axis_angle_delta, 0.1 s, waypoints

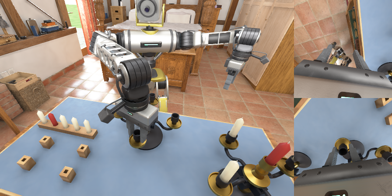R 609 -112 146, -1 0 -100, -67 -74 0, 36. L 371 340 166, 0 0 -100, 66 -75 0, 67. Base. Camera 889 -120 488, -80 10 -59, 12 99 1

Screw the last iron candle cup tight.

right position: 0.0 0.0 0.1; rotation: 0.00 -0.01 1.00 41.9
left position: 0.0 0.1 0.0; rotation: -0.06 0.60 -0.80 0.4
base: 0.0 0.0 0.0
